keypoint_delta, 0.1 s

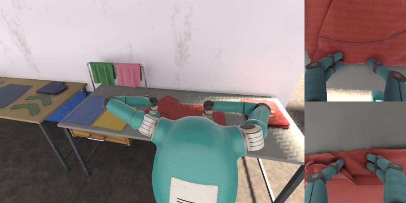R 339 863 867, 0 100 1, -97 0 24, 55, tips 0 -37 146, 12 36 147, -12 36 147. L -32 864 943, -1 100 1, 97 1 -25, 60, tips 0 40 145, 12 -38 146, -12 -37 146. Base. Camera 1683, -3 55 83, 100 6 0

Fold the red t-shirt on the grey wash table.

R496502483504500498495500500t500500500i500500500m500500500 L496502486505500497496500499t500500500i500499500m500500500 B500500500
